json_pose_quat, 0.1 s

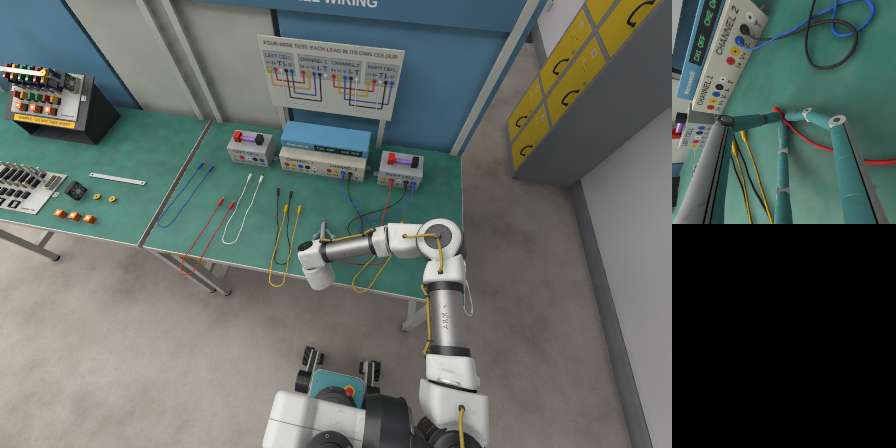R 614 154 12, 79 14 -59, -58 -10 -81, 7, tips 0 -10 199, 9 3 198, -9 3 198. Base. Camera 127 10 984, 47 10 -88, 20 -98 0
{"arm": {"position": [0.614, 0.154, 0.012], "rotation": [0.347, -0.684, 0.573, -0.290], "gripper": 0.007, "thumb": [0.000, -0.010, 0.199], "index": [0.009, 0.003, 0.198], "middle": [-0.009, 0.003, 0.198]}, "base": [0.000, 0.000, 0.000]}

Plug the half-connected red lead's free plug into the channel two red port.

{"arm": {"position": [0.614, 0.154, 0.013], "rotation": [0.346, -0.683, 0.574, -0.290], "gripper": 0.006, "thumb": [0.000, -0.010, 0.198], "index": [0.008, 0.005, 0.198], "middle": [-0.007, 0.005, 0.198]}}
